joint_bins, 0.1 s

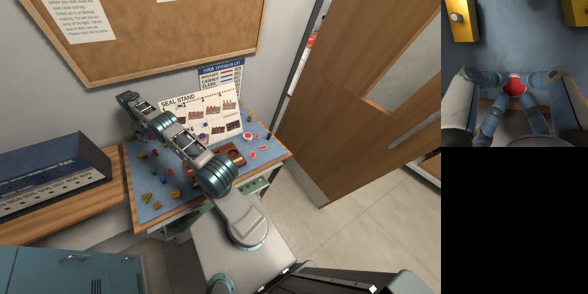R joints -14 -10 69 31 -1 79 -31, 725 261 32, 2 1 -100, 57 82 2, 30, tips 0 -25 157, 25 0 157, 0 23 157, -24 0 157. Torso joints 531. Base. Head -26 52. Camera 7 130 695, 55 -27 -79, -44 -90 0

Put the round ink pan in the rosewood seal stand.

128 128 128 128 128 128 128 33 128 129 128 128 128 128 128 128 128 129 128 128 128 128 128 128 128 128
